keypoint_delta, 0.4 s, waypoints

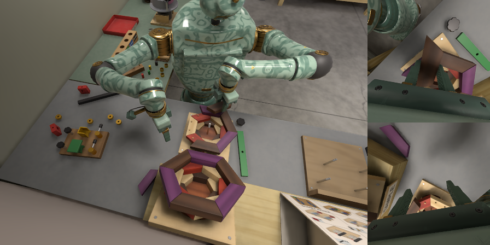R -87 609 319, 6 100 -8, -47 9 88, 80. L 164 639 458, 1 100 0, 39 0 -92, 36. Base. Camera 790, -1 87 50, 100 1 0

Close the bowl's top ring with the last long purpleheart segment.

R409542398540493520487502476 L405503492505501515490501483 B500500500
